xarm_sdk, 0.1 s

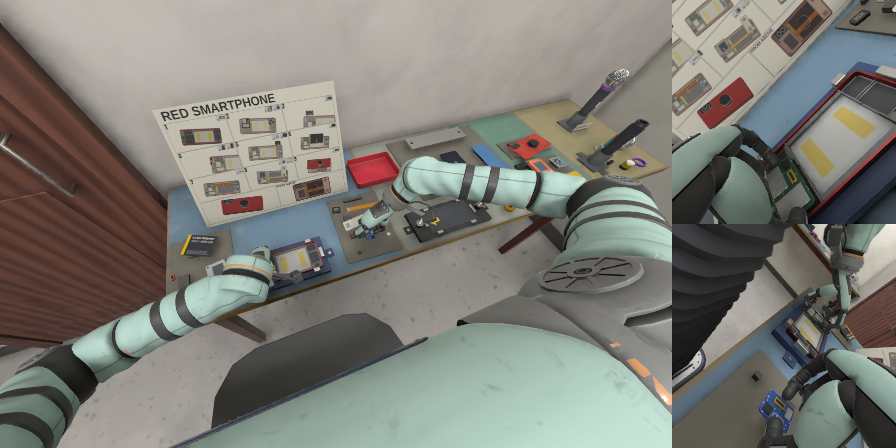R 352 -227 36, 0 0 -100, 2 100 0, 11, tips 15 23 91, 15 56 91, 5 38 53. L 345 38 21, -8 -4 -100, -100 1 8, 29, tips 13 -12 91, 13 -69 92, 5 -38 53. Base. Head -20 54. Camera 91 -27 585, 49 -20 -85, -34 -94 2
right.set_servo_cartesian([351.6, -226.8, 36.1, 180.0, -0.1, 178.9])
right.set_gripper_position(119)
right.move_thumb(14.6, 22.9, 91.1)
right.move_index(14.9, 56.0, 91.2)
right.move_middle(5.2, 37.5, 52.9)
left.set_servo_cartesian([344.8, 38.2, 20.8, 175.5, -2.2, -90.2])
left.set_gripper_position(301)
left.move_thumb(12.7, -12.4, 91.1)
left.move_index(12.7, -69.0, 92.0)
left.move_middle(5.0, -38.1, 52.6)
base.move(0.0, 0.0, 0.0)
head.move(-20.1, 54.5)

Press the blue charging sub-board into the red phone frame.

right.set_servo_cartesian([351.6, -226.4, 36.2, 180.0, -0.1, 178.9])
right.set_gripper_position(0)
right.move_thumb(14.8, 27.7, 89.0)
right.move_index(15.6, 51.4, 89.1)
right.move_middle(5.2, 37.6, 53.3)
left.set_servo_cartesian([345.1, 38.6, 17.6, 175.4, -3.0, -90.2])
left.set_gripper_position(148)
left.move_thumb(12.5, -17.7, 89.3)
left.move_index(13.3, -62.0, 91.1)
left.move_middle(5.0, -37.6, 52.9)
base.move(-0.1, -0.1, 0.0)
